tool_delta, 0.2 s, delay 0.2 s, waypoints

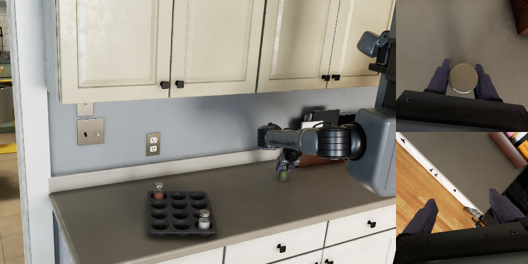R 978 453 1754, -44 85 29, 16 -25 96, 94. L 486 836 2020, -10 79 60, 99 0 16, 43. Base. Camera 887, 2 31 95, 100 -6 0

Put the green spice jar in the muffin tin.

L500478474500501499491 B500500500
